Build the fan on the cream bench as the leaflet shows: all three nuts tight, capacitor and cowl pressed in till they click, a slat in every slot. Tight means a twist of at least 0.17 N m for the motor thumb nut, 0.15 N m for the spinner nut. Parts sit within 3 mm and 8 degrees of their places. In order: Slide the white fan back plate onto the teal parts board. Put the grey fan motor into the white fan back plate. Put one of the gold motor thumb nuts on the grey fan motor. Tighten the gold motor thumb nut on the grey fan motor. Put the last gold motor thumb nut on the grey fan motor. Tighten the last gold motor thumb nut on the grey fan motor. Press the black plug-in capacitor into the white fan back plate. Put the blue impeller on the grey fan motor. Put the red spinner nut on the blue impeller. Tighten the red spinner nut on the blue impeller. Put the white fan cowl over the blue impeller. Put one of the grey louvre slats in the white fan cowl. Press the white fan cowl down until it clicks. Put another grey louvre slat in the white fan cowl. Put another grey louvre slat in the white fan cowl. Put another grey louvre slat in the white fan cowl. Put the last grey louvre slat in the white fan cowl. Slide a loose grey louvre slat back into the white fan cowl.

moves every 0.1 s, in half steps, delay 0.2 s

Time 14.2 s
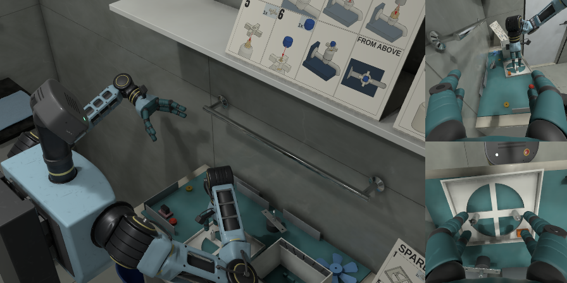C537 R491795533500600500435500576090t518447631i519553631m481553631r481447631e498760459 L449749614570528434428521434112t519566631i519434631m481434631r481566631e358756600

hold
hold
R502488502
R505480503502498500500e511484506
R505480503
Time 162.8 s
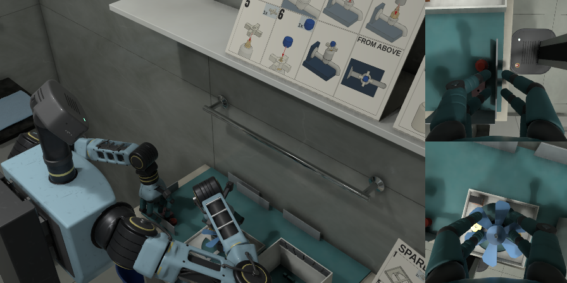C537 R494790536519592534587501450044t518470631i519530631m481530631r481470631e505746445 L441801561512599488427500431016t519516631i519484631m481484631r481516631e365758599

hold
hold
Lt500495500i500504500m500505500r500495500
hold
Lt500494500i500505500m500505500r500495500
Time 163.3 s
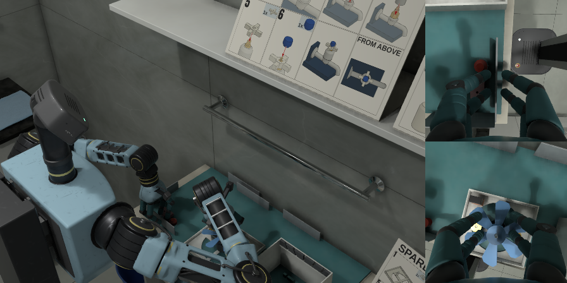C537 R494790536519592534587501450044t518470631i519530631m481530631r481470631e505746445 L441802561512599488427500431015t519515631i519484631m481485631r481515631e365758599

Lt500494500i500505500m500505500r500495500
Lt500495500i500504500m500505500r500495500
Lt500495500i500505500m500505500r500495500
Lt500499500i500505500m500505500r500495500
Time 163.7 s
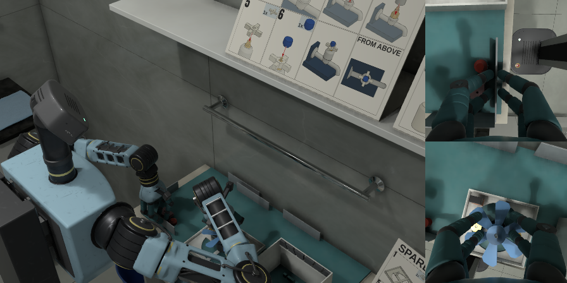C537 R494790536519592534587501450044t518470631i519530631m481530631r481470631e505746445 L441802561512599488427500431002t519508631i519490631m481491631r481509631e365758599

Lt500496498i500505498m500506498r500494498
Lt500490494i500514492m500515492r500486492
Lt500484491i500521487m500522486r500478486
L500500498498502500500i500522487m500523486r500477486
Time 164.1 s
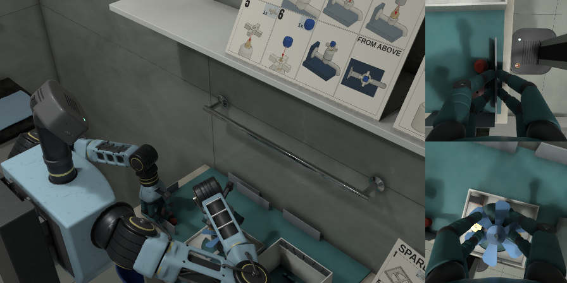C537 R494790536519592534587501450044t518470631i519530631m481530631r481470631e505746445 L441802561512599488427500431000t519506631i519492631m481493632r481507631e365758599

Lr500478487
Lm500522487
hold
R500492498t500503500i500496500m500496500r500505499 L498492500
